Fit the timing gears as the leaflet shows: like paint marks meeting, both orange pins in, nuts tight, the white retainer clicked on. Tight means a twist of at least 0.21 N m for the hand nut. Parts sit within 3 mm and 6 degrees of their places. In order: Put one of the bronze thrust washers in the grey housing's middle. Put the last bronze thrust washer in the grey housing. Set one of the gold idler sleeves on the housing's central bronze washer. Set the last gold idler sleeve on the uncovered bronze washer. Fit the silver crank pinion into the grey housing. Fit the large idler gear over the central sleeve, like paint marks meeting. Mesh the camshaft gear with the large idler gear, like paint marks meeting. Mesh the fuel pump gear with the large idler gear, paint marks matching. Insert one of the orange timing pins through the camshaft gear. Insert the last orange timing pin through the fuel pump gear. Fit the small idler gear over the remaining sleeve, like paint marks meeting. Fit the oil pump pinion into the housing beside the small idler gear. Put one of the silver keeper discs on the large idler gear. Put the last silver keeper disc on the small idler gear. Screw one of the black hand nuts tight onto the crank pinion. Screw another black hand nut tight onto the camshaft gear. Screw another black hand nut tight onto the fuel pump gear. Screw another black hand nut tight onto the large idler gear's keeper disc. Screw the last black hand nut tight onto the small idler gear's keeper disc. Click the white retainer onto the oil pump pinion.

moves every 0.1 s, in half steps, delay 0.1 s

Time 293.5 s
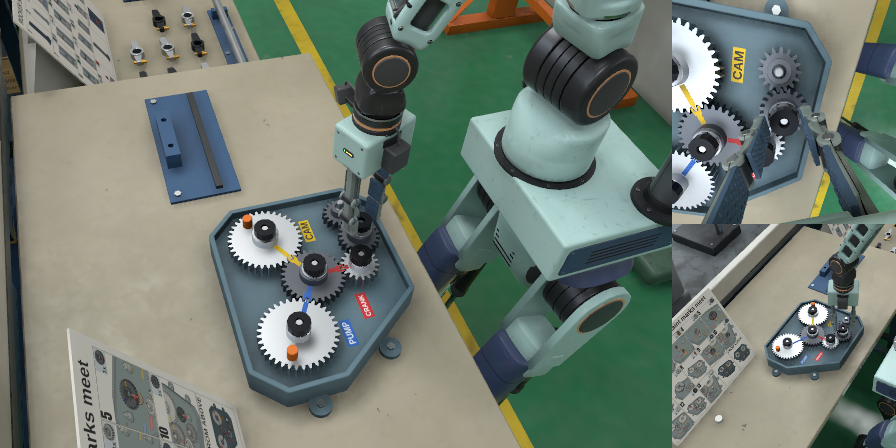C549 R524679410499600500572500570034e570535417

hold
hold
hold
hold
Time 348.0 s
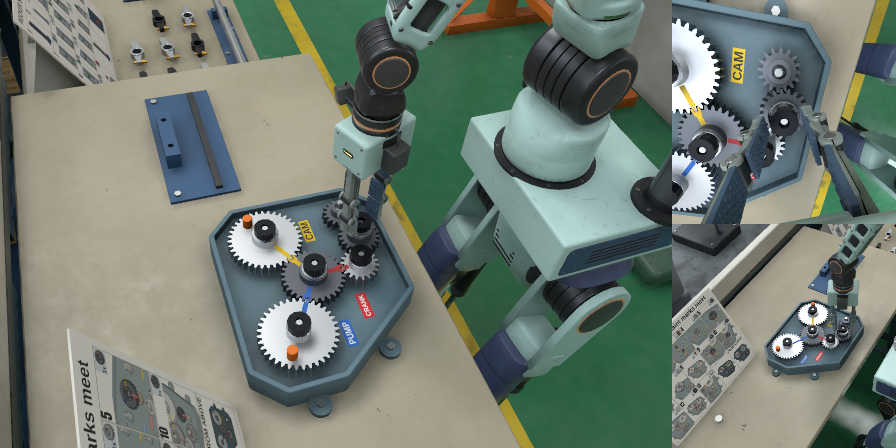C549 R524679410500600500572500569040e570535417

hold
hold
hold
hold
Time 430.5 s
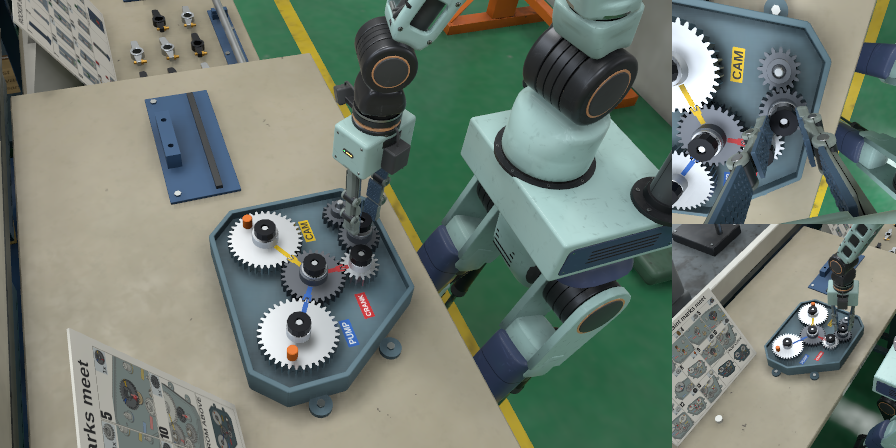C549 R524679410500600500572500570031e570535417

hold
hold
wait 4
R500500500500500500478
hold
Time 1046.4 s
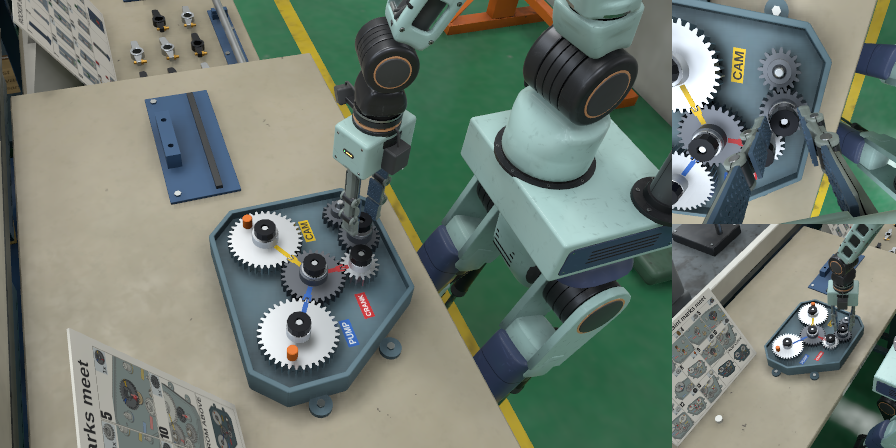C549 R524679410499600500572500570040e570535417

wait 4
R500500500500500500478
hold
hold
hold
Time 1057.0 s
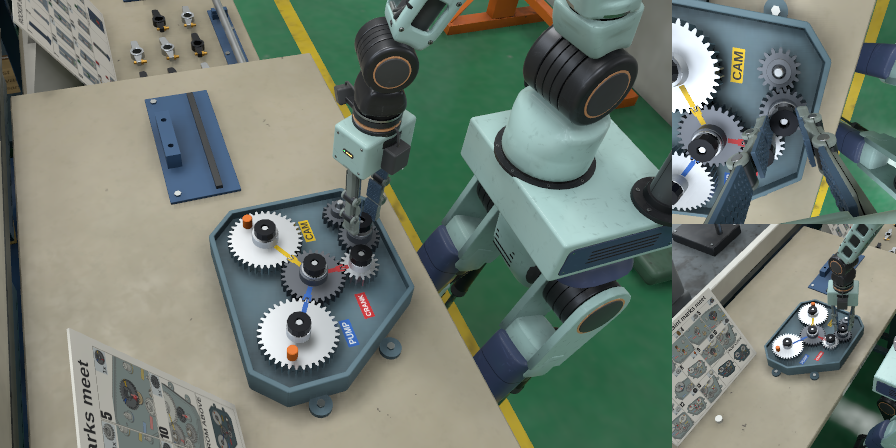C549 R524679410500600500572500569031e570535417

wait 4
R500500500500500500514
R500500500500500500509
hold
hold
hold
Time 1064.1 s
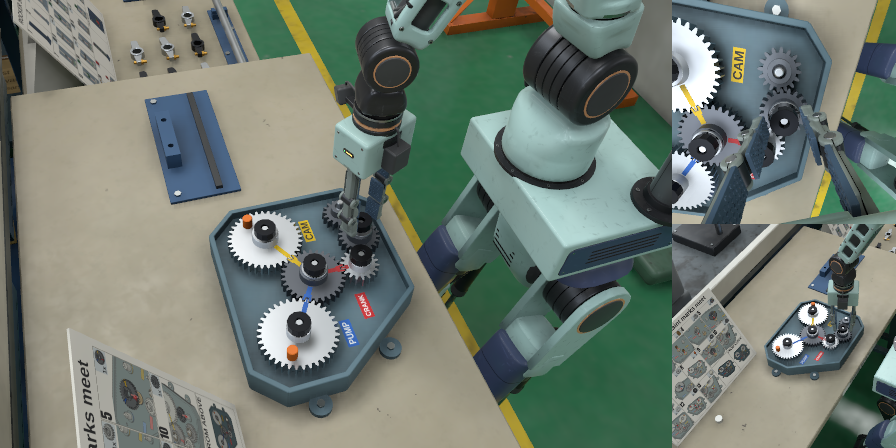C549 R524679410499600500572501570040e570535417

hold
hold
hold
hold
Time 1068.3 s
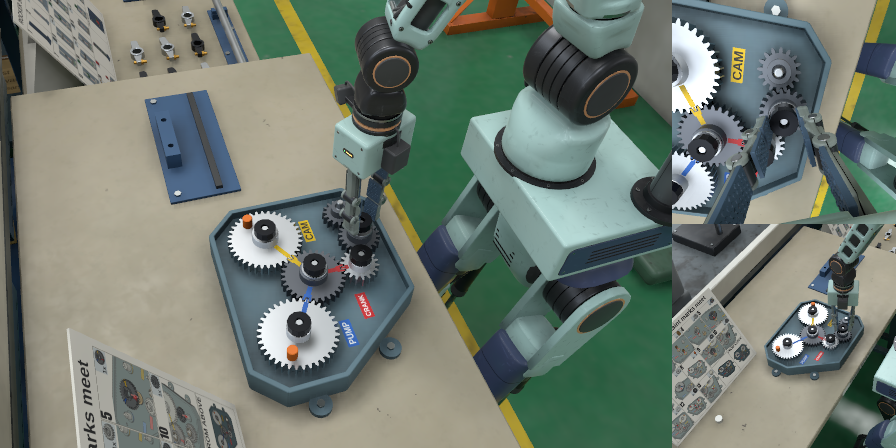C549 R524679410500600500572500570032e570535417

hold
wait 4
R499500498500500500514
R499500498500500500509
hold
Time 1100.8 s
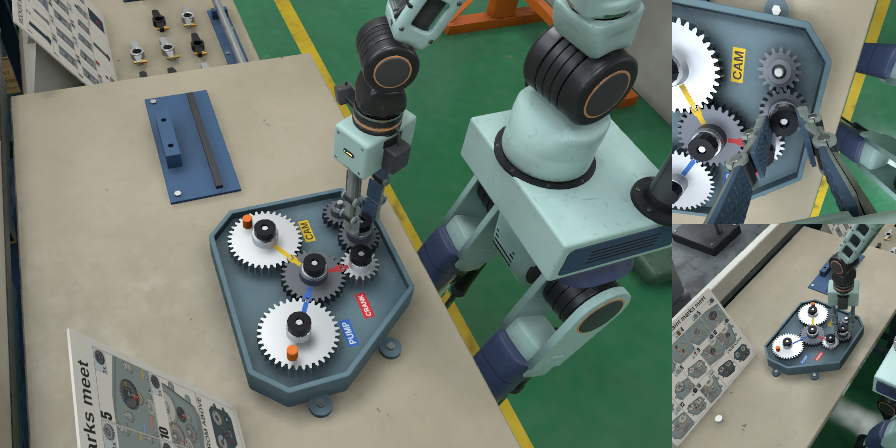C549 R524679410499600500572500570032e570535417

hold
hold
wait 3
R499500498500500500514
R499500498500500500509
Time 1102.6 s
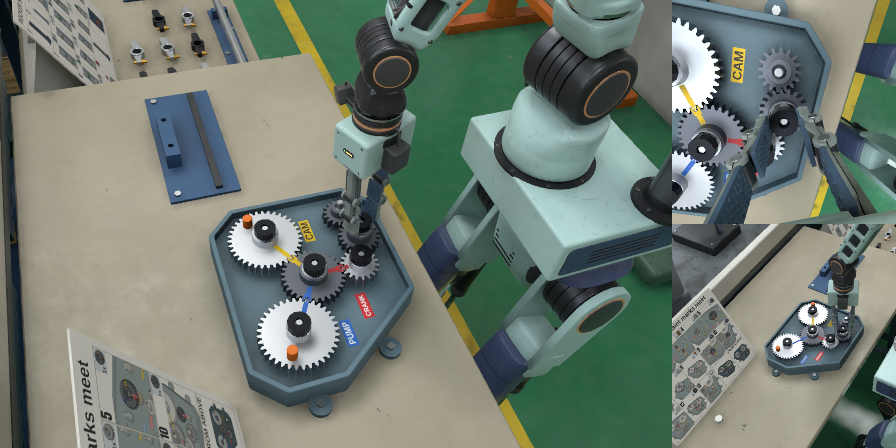C549 R524679410499600500572500570032e570535417

hold
hold
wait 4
R499500498500500500514
R499500498500500500509
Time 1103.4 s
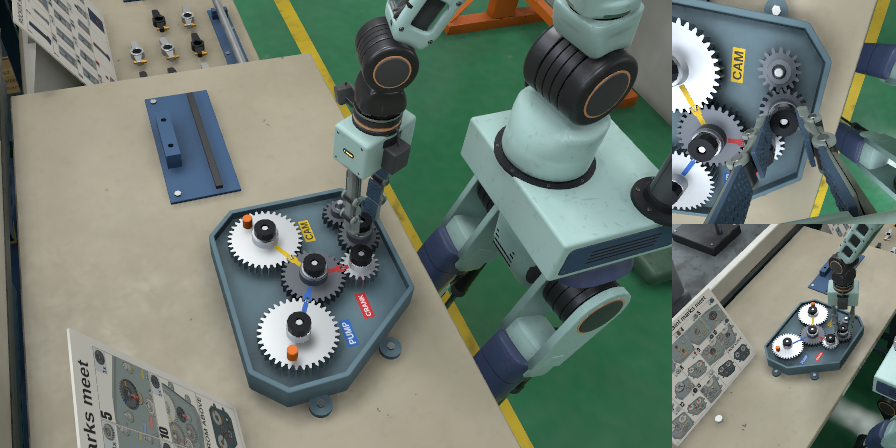C549 R524679410500600500572500570031e570535417

R500500500
hold
hold
hold
hold
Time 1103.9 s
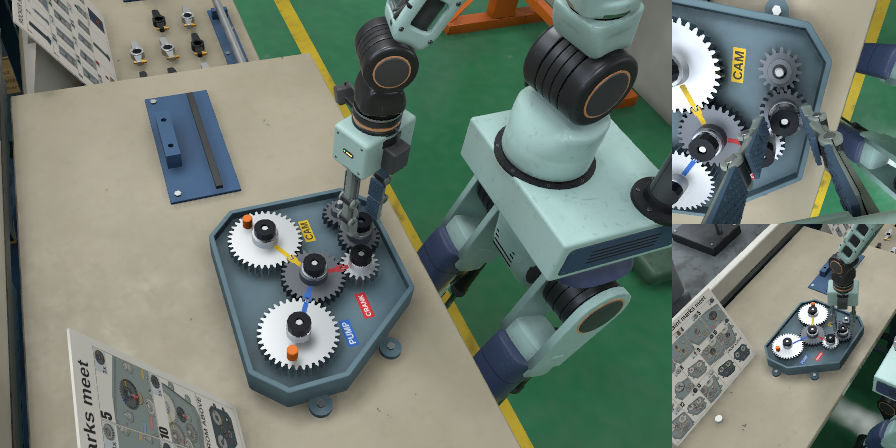C549 R524679410499600500572500570040e570535417

hold
R500500500500500500478
hold
hold
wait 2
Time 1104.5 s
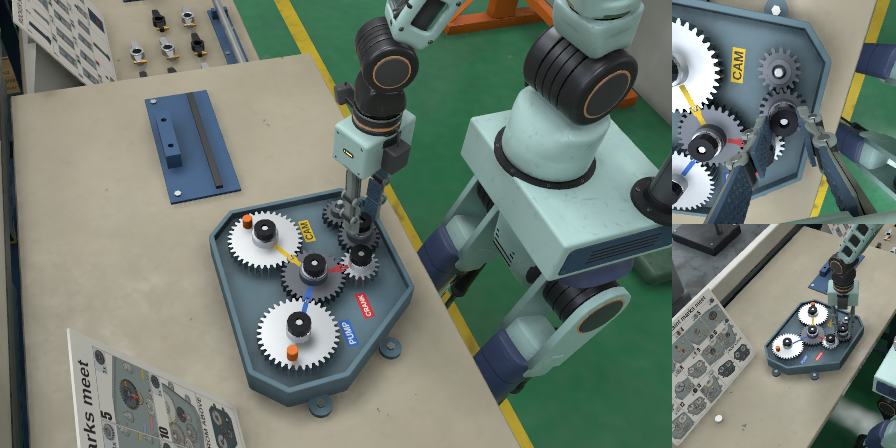C549 R524679410500600500572500570032e570535417

hold
hold
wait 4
R500500500500500500514
R499500498500500500509
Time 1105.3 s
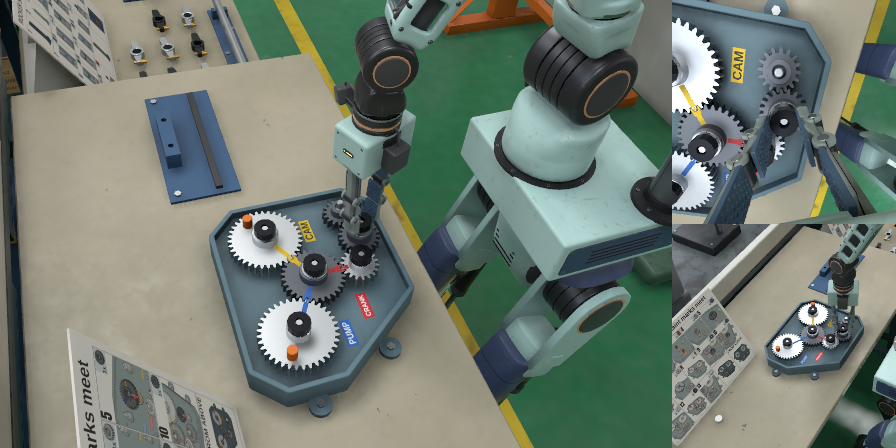C549 R524679410500600500572500570031e570535417

hold
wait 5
R501500502500500500478
hold
R500500500
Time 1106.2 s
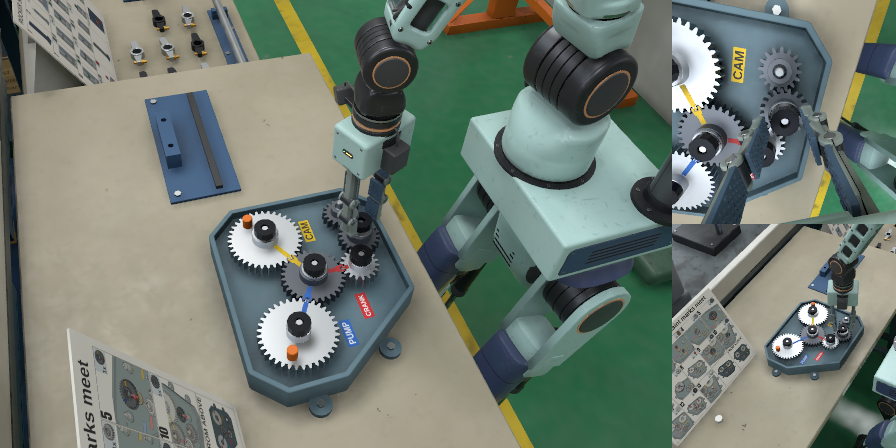C549 R524679410500600500572500570040e570535417

hold
hold
hold
hold
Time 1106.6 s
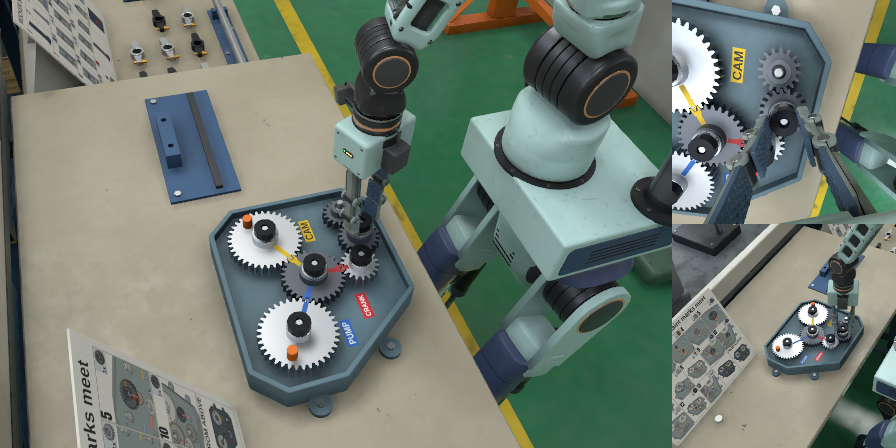C549 R524679410500600500572500570031e570535417

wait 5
R500500500500500500514
R500500500500500500509
hold
hold
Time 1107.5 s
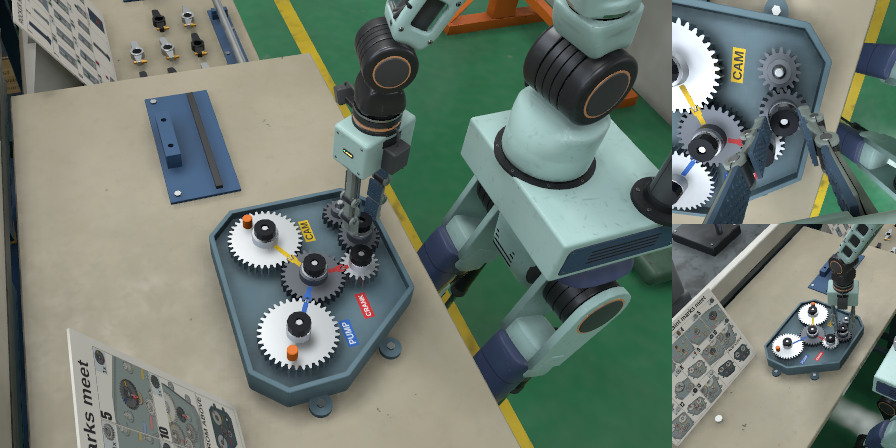C549 R524679410500600500572500570040e570535417

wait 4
R500500500500500500478
hold
hold
hold
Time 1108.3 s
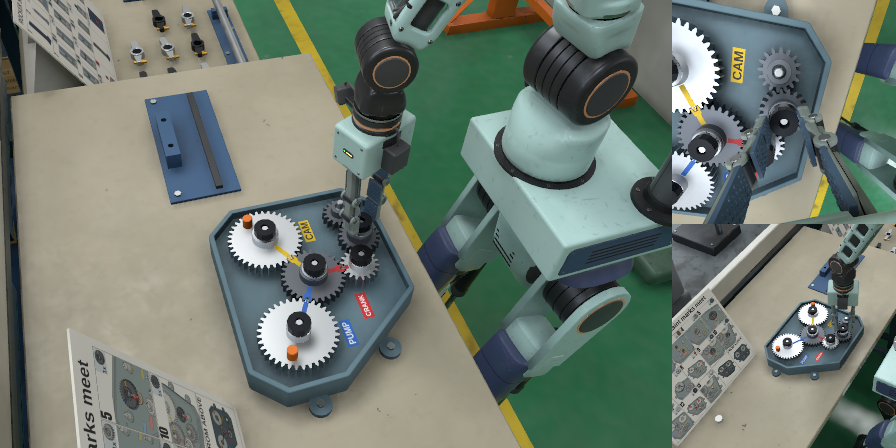C549 R524679410500600500572500570032e570535417

hold
hold
hold
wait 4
R500500500500500500515
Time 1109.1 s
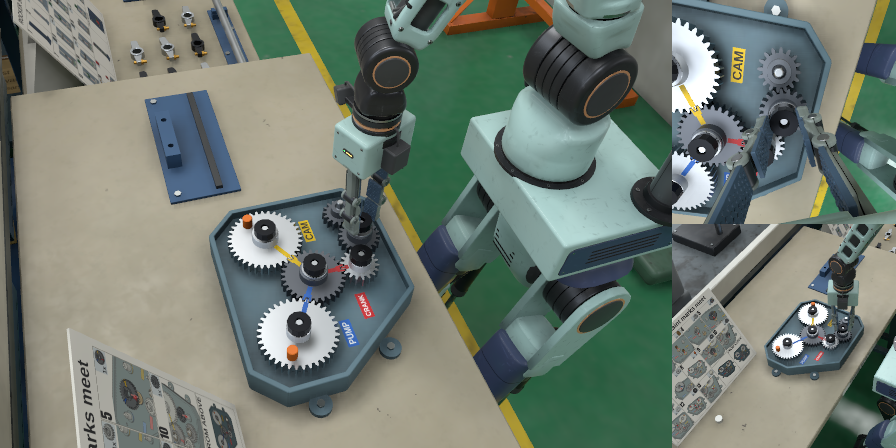C549 R524679410500600500572500570031e570535417

R500500500500500500509
hold
hold
hold
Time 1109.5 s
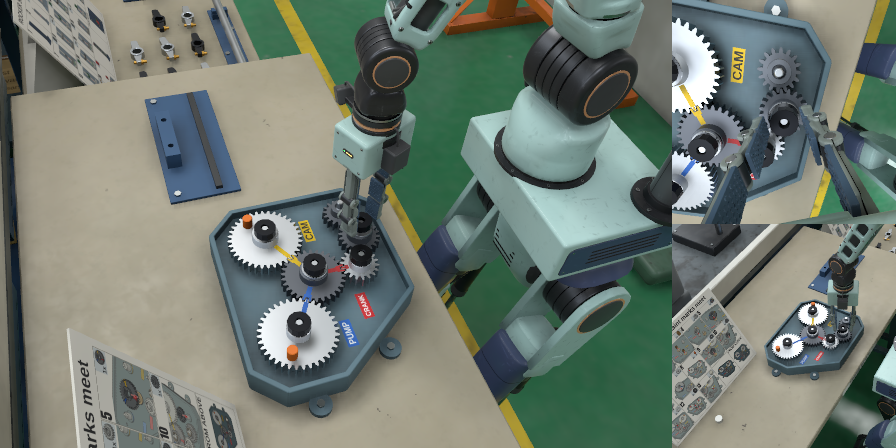C549 R524679410500600500572500570041e570535417

hold
hold
hold
R500500500500500500478
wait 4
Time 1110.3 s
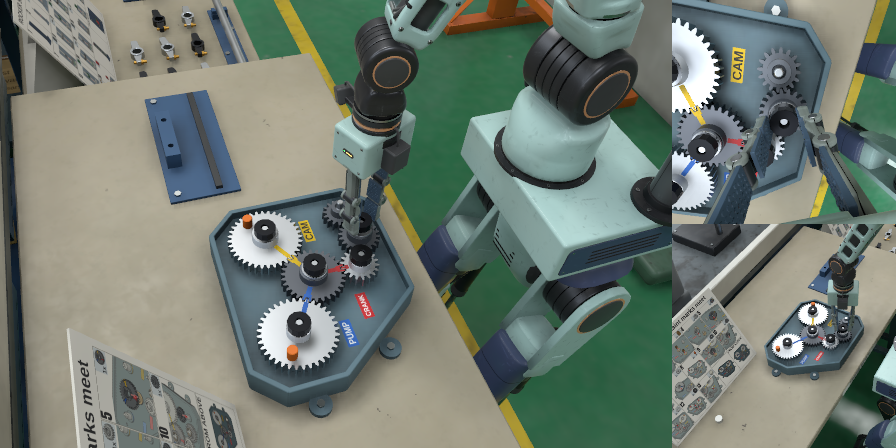C549 R524679410500600500572500570032e570535417

hold
hold
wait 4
R500500500500500500515
R500500500500500500509
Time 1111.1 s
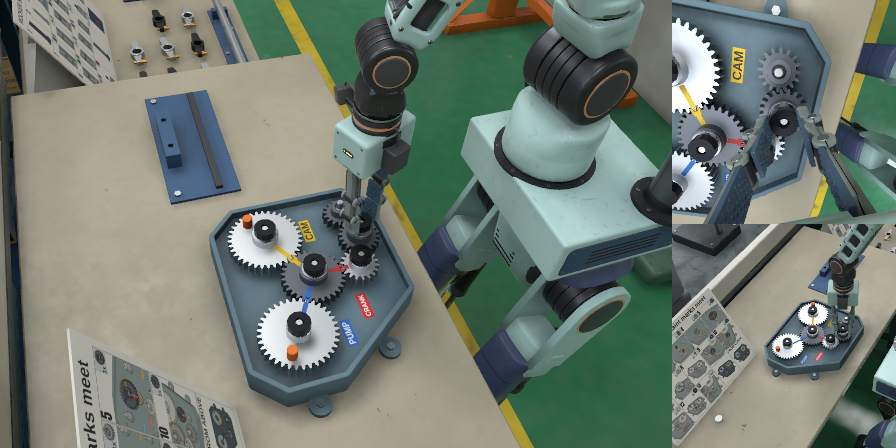C549 R524679410500600500572500570031e570535417

hold
hold
hold
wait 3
R500500500500500500478
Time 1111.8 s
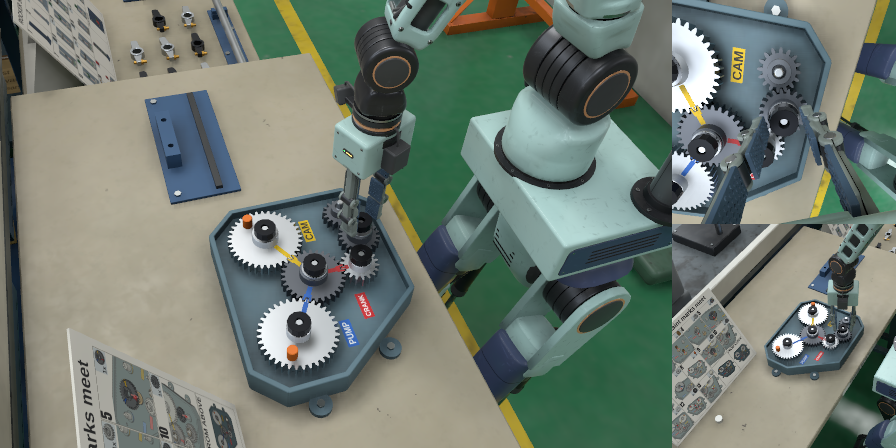C549 R524679410500600500572500570040e570535417

hold
hold
hold
hold
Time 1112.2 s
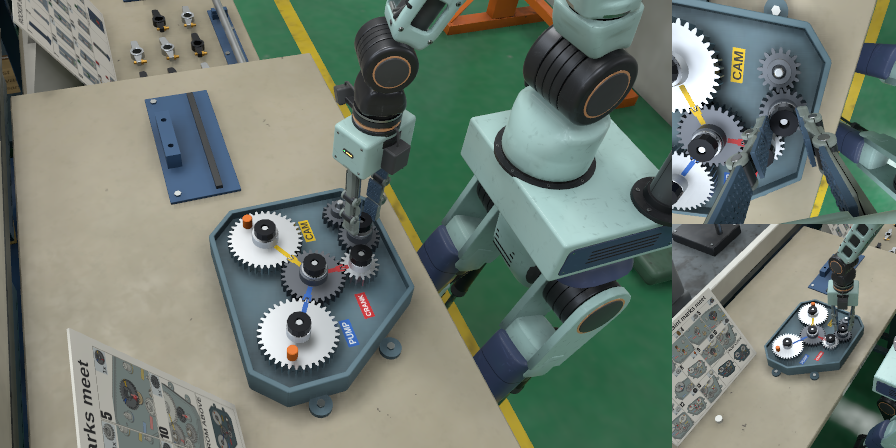C549 R524679410500600500572500570032e570535417

hold
hold
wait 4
R500500500500500500514
R500500500500500500509
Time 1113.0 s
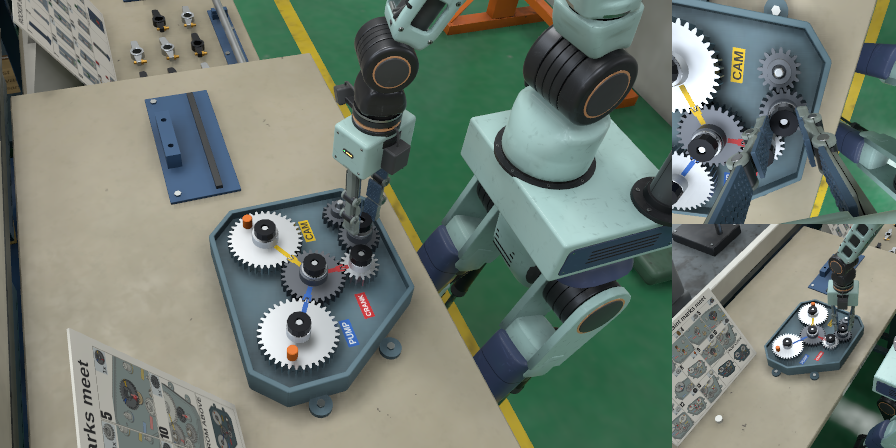C549 R524679410500600500572500570031e570535417

hold
hold
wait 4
R499500498500500500478
hold
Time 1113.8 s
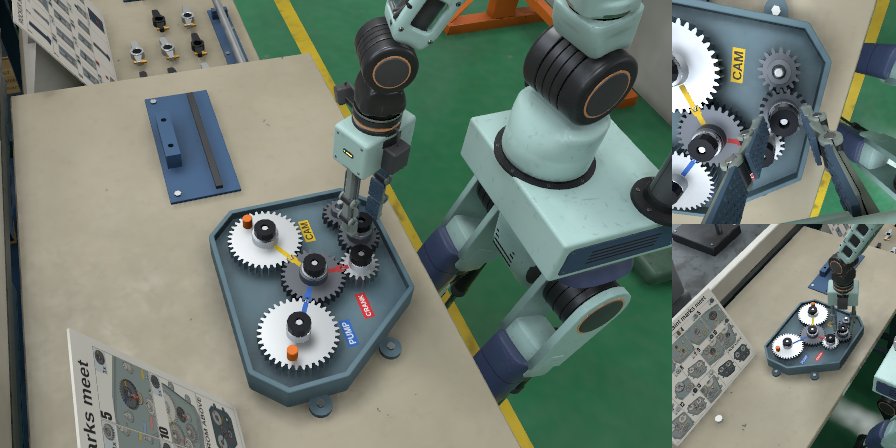C549 R524679410500600500572500570041e570535417

R500500500
hold
hold
hold
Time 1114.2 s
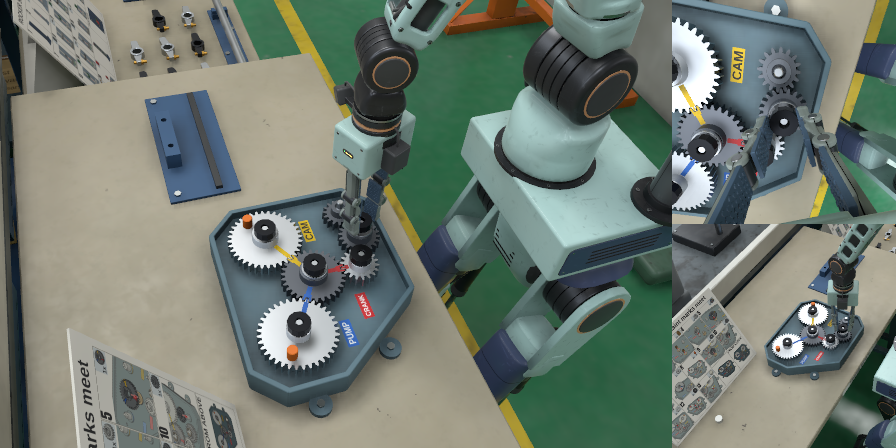C549 R524679410500600500572500570032e569535417

hold
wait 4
R500500500498500501515
R500500500498500501509
hold
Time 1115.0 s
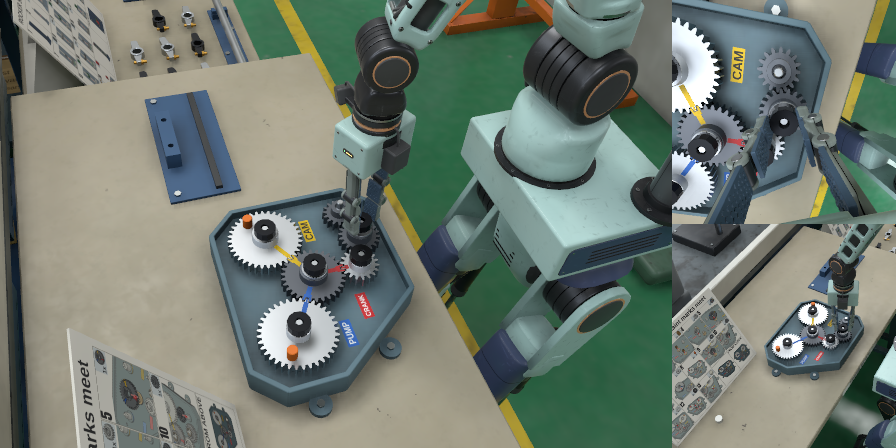C549 R524679410500600500572500570031e570535417

hold
hold
hold
hold
hold
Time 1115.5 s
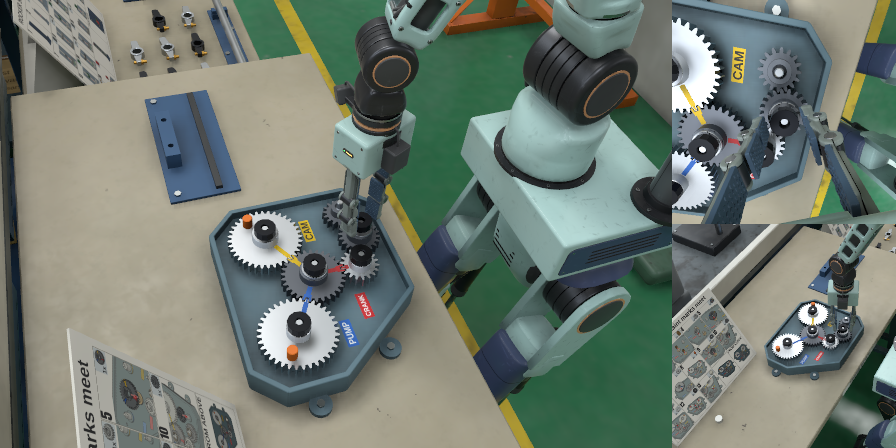C549 R524679410499600500572501570041e570535417

hold
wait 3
R500500500500500500478
hold
hold
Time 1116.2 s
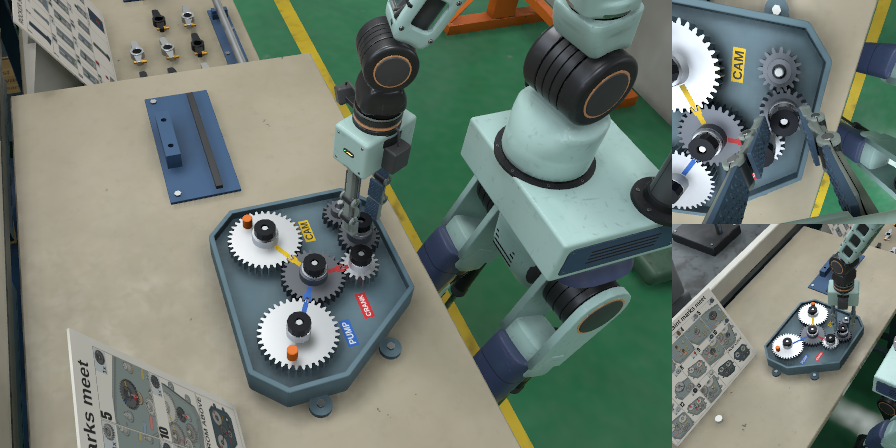C549 R524679410499600500572501570033e570535418

hold
hold
hold
hold
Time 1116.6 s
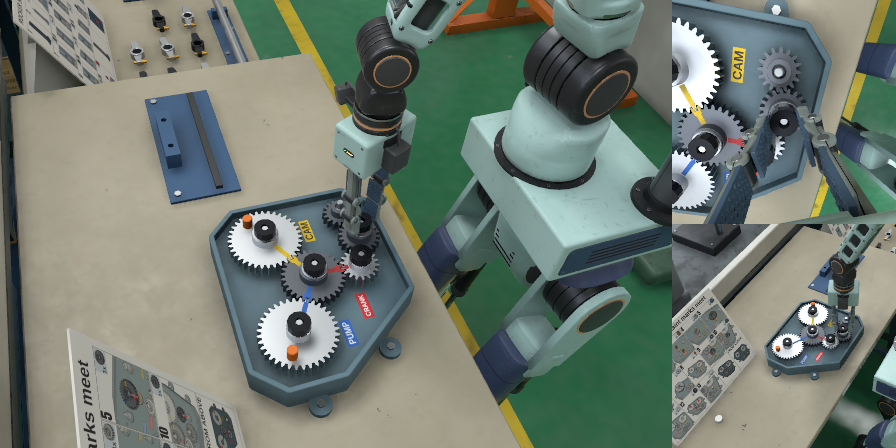C549 R524679410499600500572501570031e570535418

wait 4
R499500498500500500515
R499500498500500500509
hold
hold
hold
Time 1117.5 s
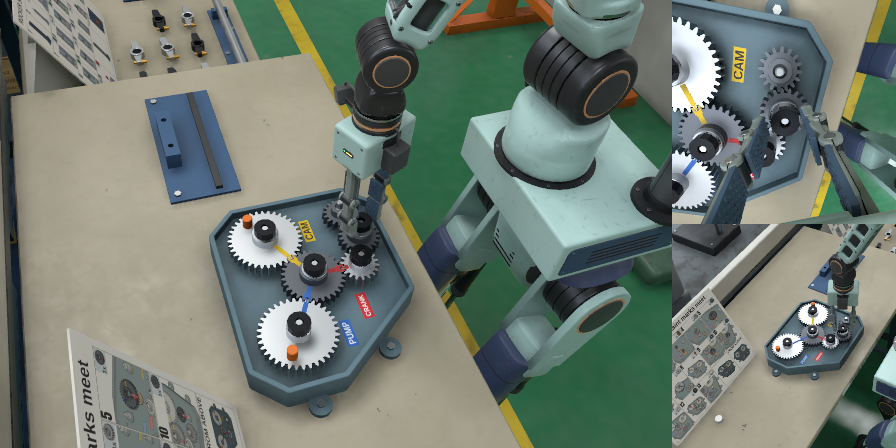C549 R524679410499600500572501570041e570535417

hold
hold
hold
R500500500500500500478
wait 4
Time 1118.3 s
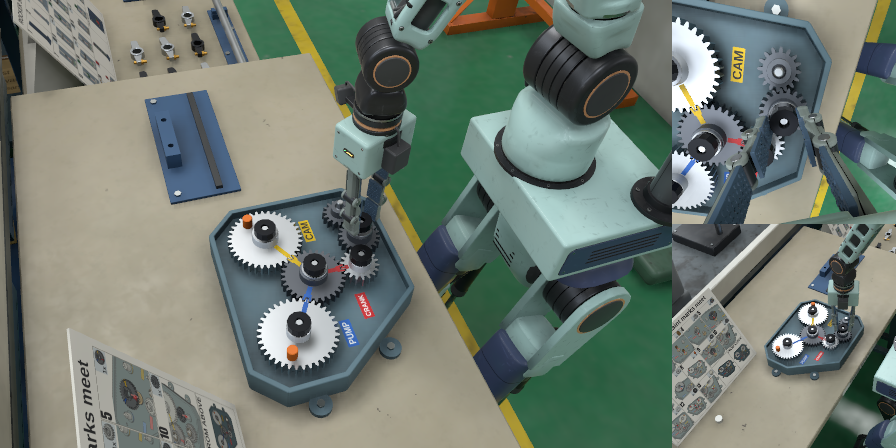C549 R524679410499600500572501570032e570535418

hold
hold
hold
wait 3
R499500498500500500514
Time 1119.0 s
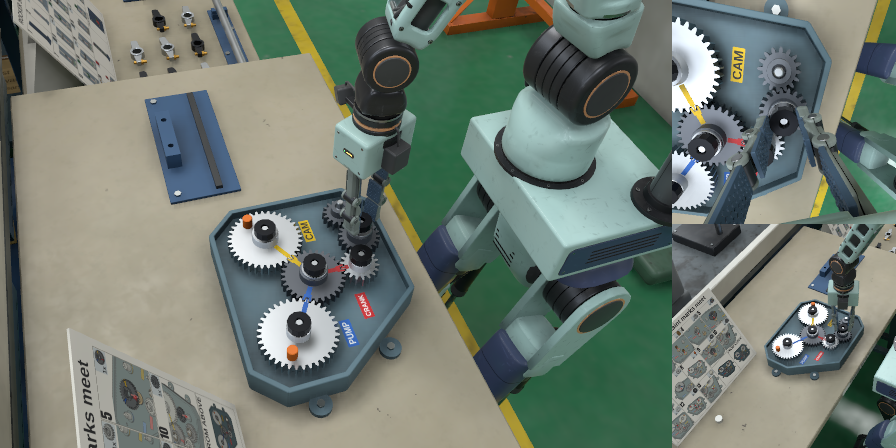C549 R524679410500600500572500570031e570535417

R499500498500500500509
R500500500
hold
hold
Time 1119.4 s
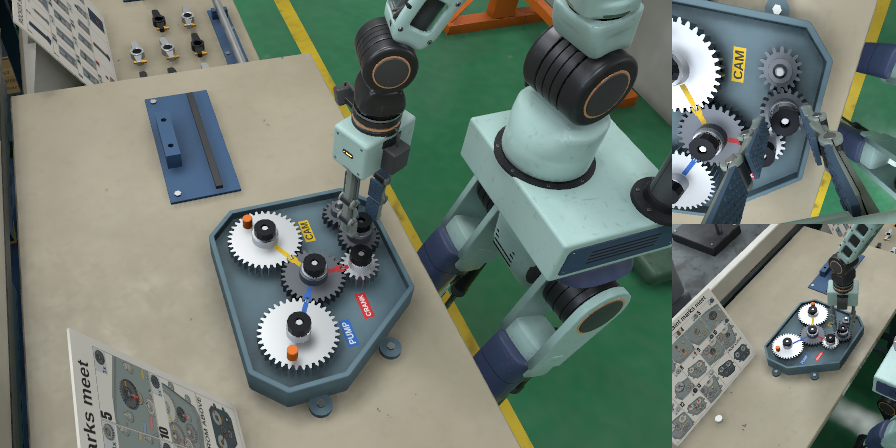C549 R524679410500600500572500570041e569535417

hold
hold
hold
R500500500500500500478
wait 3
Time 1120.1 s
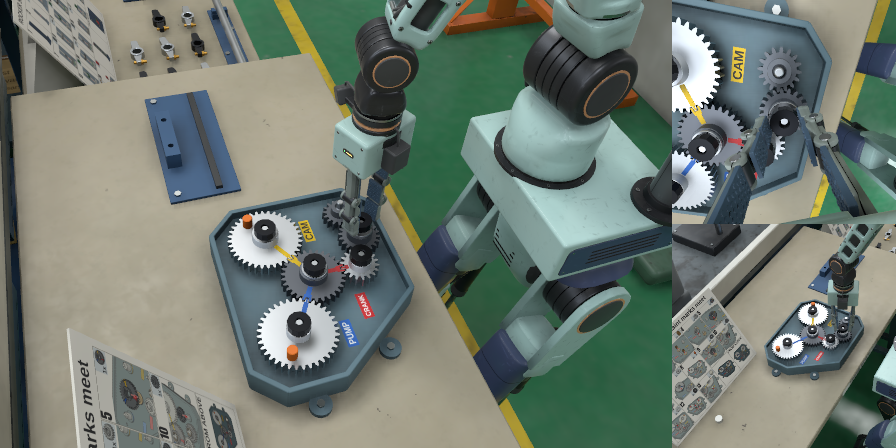C549 R524679410500600500572500570032e570535417

hold
hold
hold
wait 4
R500500500500500500514
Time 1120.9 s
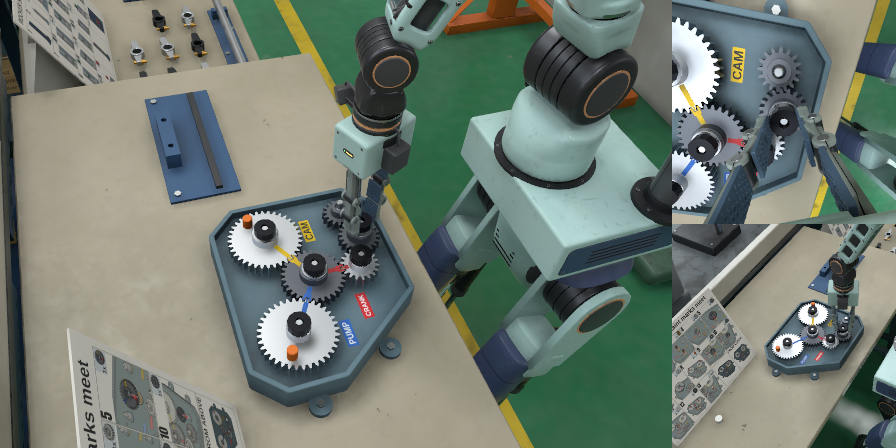C549 R524679410500600500572500570031e569535417

R500500500500500500509
hold
hold
R500500500
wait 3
R500500500500500500478
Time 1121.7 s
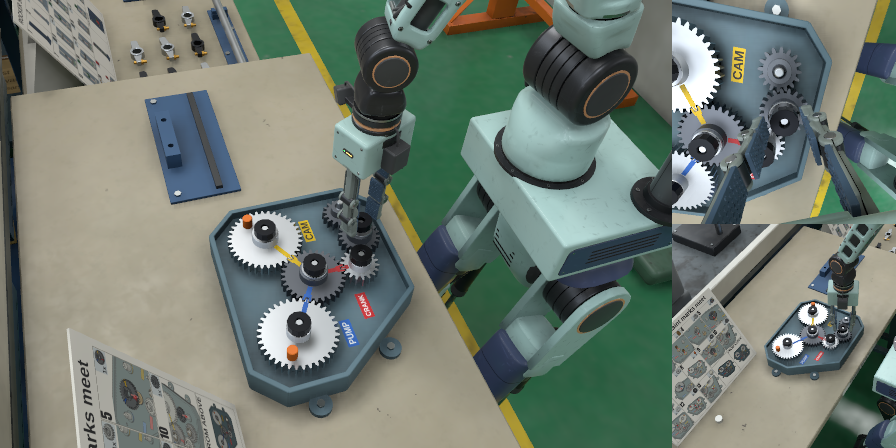C549 R524679410500600500572500570041e569535417

hold
hold
hold
hold
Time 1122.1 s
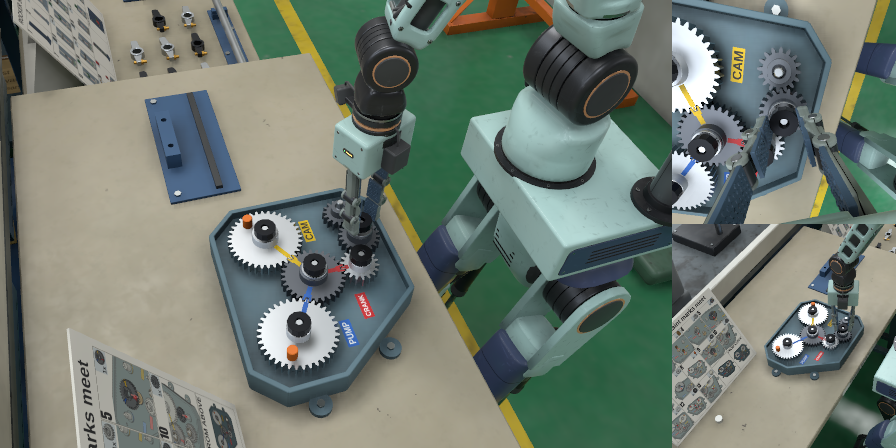C549 R524679410500600500572500570032e569535417

hold
hold
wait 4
R500500500500500500514
R500500500500500500509
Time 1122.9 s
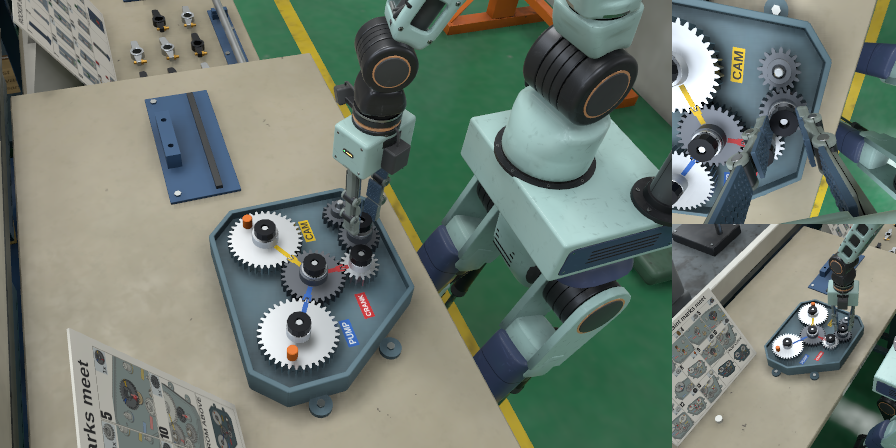C549 R524679410500600500572500570032e569535417

hold
hold
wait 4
R500500500500500500478
hold
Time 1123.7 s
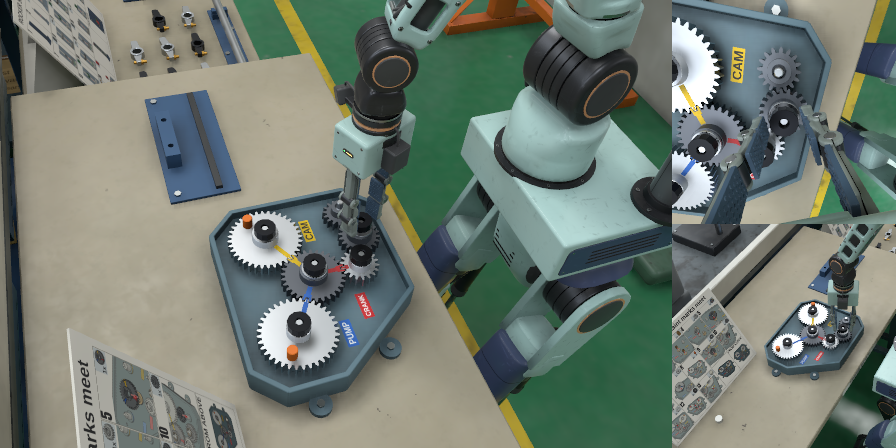C549 R524679410500600500572500570041e569535417

hold
hold
hold
hold
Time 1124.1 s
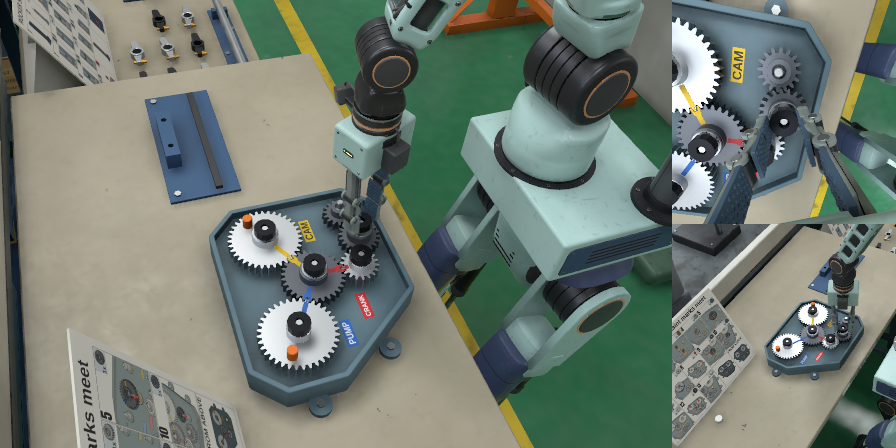C549 R524679410500600500572500570032e569535417

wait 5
R499500498500500500514
R499500498500500500509
hold
hold
hold
hold
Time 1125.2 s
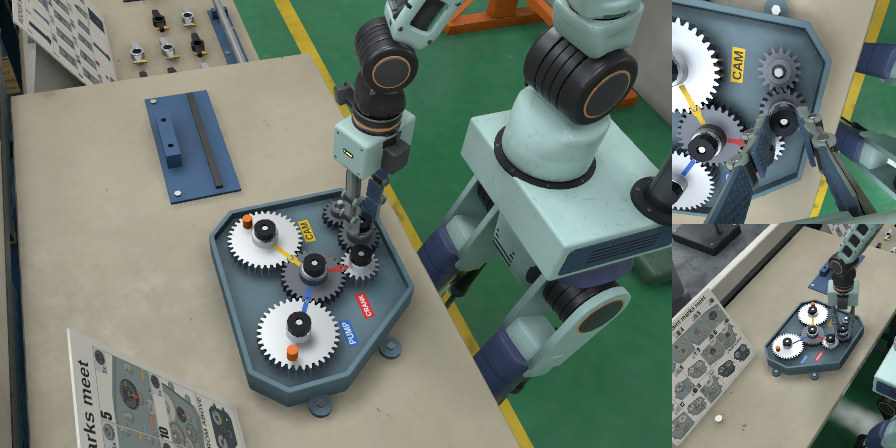C549 R524679410500600500572500570031e569535417

hold
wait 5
R501500502500500500478
hold
hold
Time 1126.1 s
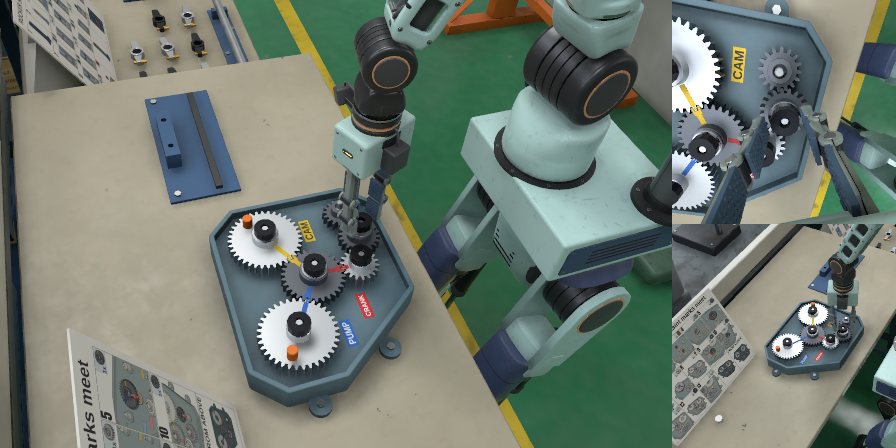C549 R524679410500600500572500570041e569535417

hold
hold
hold
hold
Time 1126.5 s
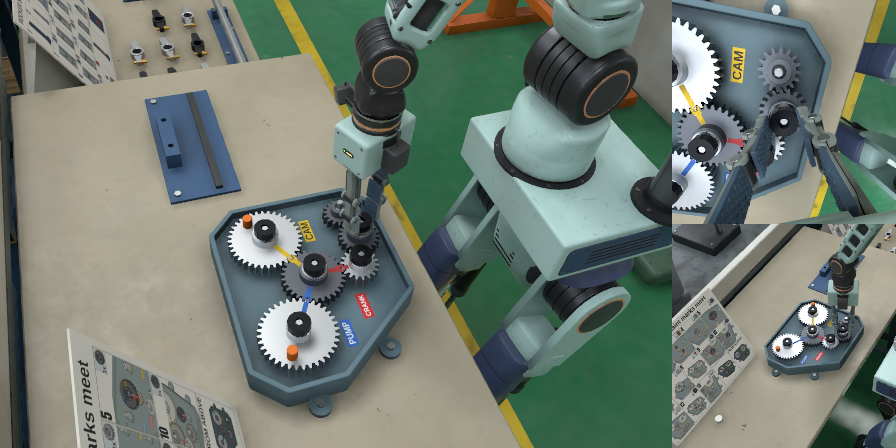C549 R524679410500600500572500570032e569535417

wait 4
R499500498500500500514
R499500498500500500509
hold
hold
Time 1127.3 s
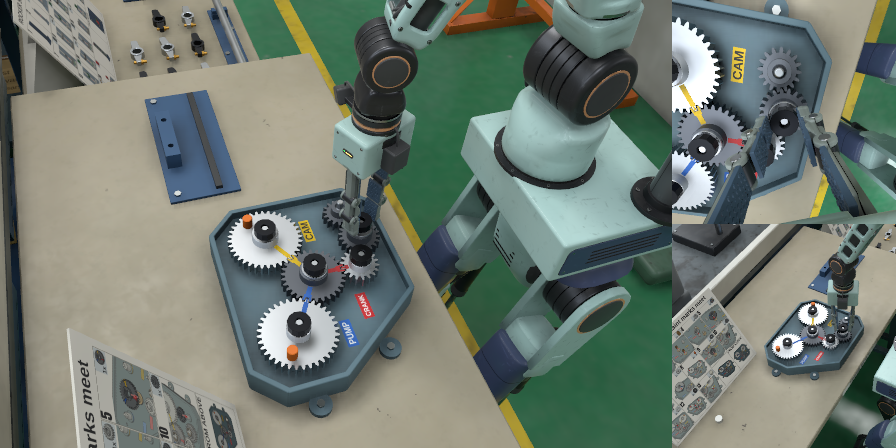C549 R524679410500600500572500570037e569535417

hold
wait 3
R501500502500500500478
hold
hold
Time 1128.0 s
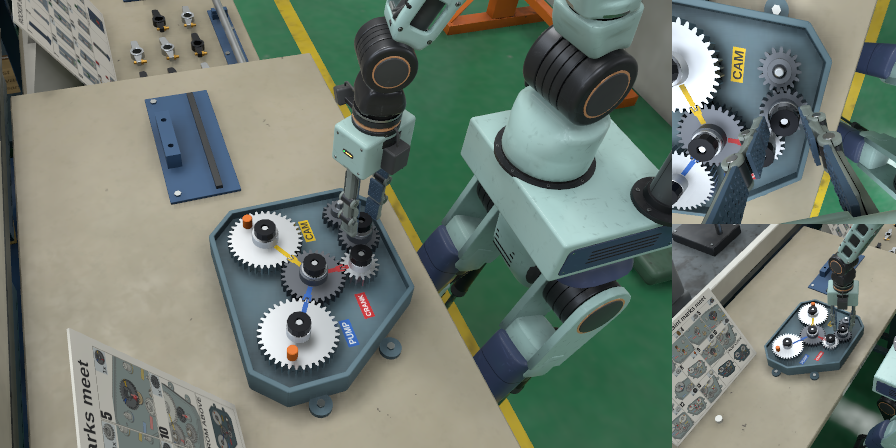C549 R524679410500600500572500570035e569535417

hold
hold
hold
hold
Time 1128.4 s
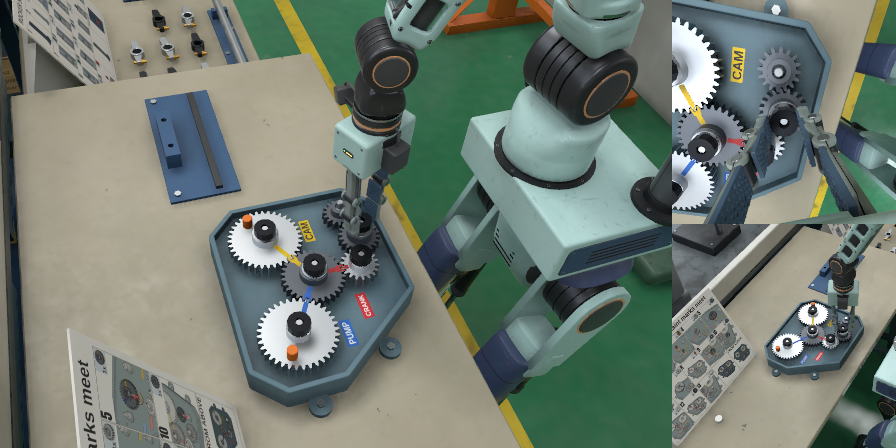C549 R524679410500600500572500570031e569535417

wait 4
R500498500500500500515
R500498500500500500509
hold
hold
hold
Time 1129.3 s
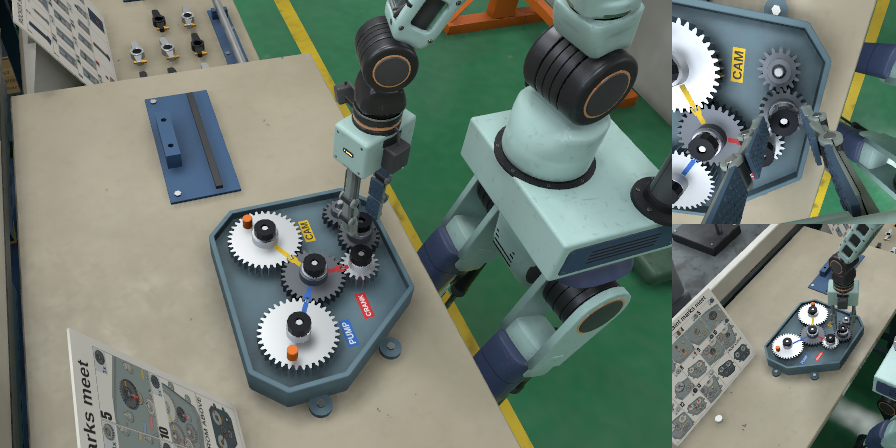C549 R524679410500600500572500570041e570534418

hold
hold
hold
R500502500500500500478
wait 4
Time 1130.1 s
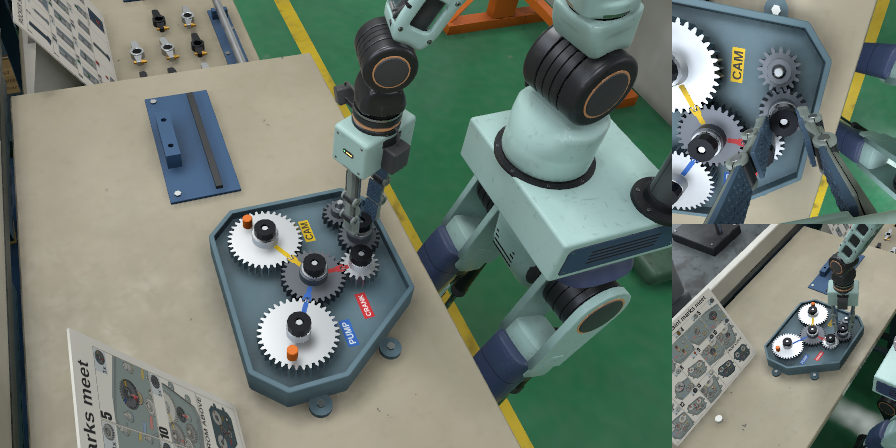C549 R524679410500600500572500570032e569535417

hold
hold
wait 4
R500498500500500500514
R500498500500500500509
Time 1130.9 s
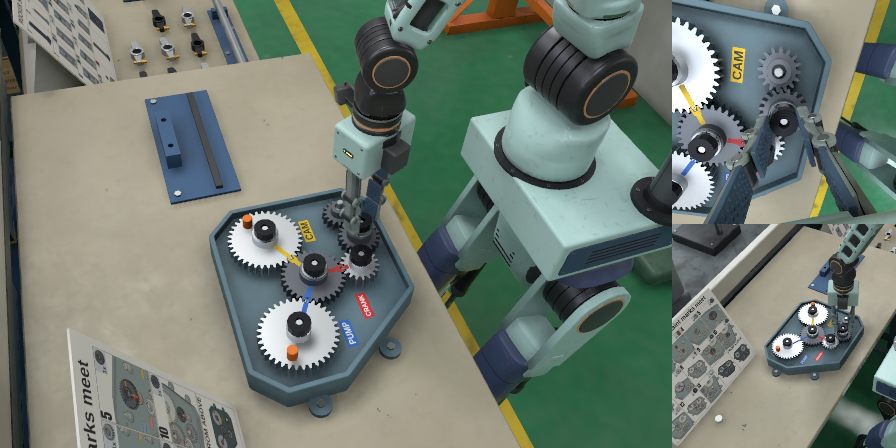C549 R524679410500600500572500570031e569535417

hold
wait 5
R500502500500500500478
hold
hold
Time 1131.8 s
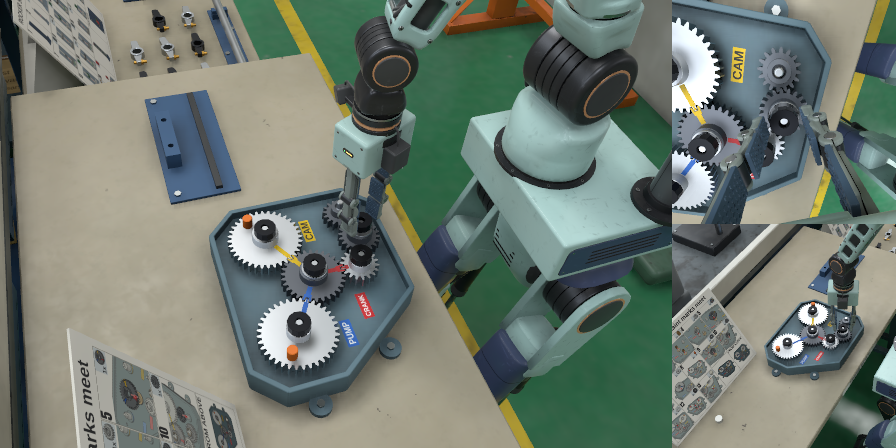C549 R524679410500600500572500570040e570535417

hold
hold
hold
hold
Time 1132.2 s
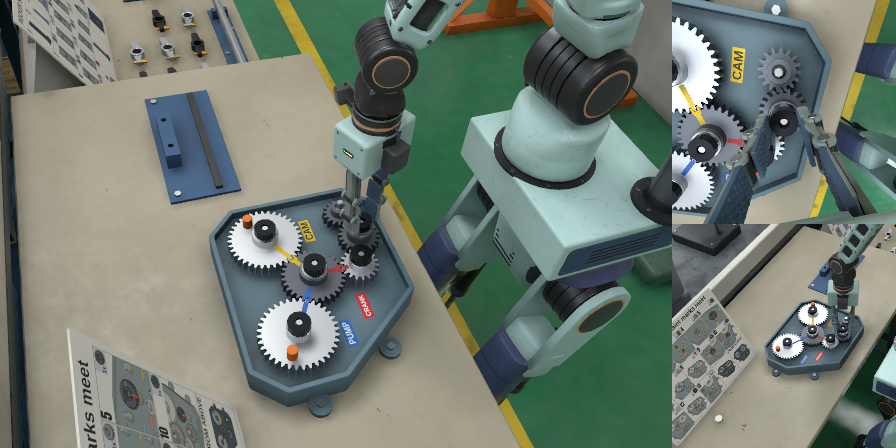C549 R524679410500600500572500570032e569535417

hold
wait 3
R500498500500500500515
R500498500500500500509e502500493
hold
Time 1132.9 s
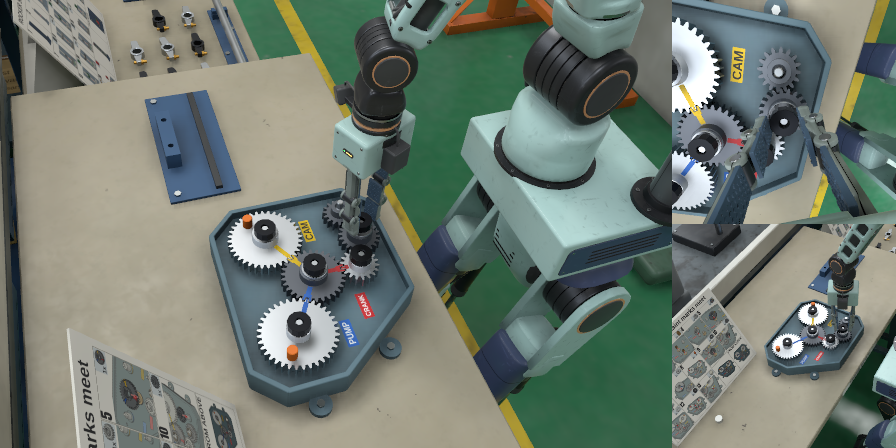C549 R524679410500600500572500570038e569535417

hold
hold
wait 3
R500500500500500500478
hold
